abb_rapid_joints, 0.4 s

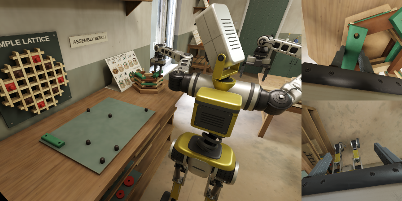R joints 129 39 -99 104 -57 97 -115, 378 -142 295, 0 0 -100, 0 -100 0, 110. L joints 97 5 87 64 85 95 111, 464 527 162, 1 0 -100, 0 100 0, 35. Torso joints 402. Base. Camera -728 -15 632, 78 39 -49, 46 -88 3
T_ROB_R: MoveAbsJ [128.6,38.6,-99.4,104.1,-57.3,97.5,-114.8], vmax, fine, tool0;
T_ROB_R: g_MoveTo 110.0;
T_ROB_L: MoveAbsJ [96.9,4.6,86.8,64.2,85.2,95.2,110.9], vmax, fine, tool0;
T_ROB_L: g_MoveTo 34.9;
Set_torso [401.8];
Set_base [0.0,0.0,0.0];

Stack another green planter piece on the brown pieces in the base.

T_ROB_L: MoveAbsJ [95.0,4.3,88.2,65.0,86.4,93.4,110.5], vmax, fine, tool0;
T_ROB_L: g_MoveTo 47.9;
Set_base [-0.3,0.0,0.0];
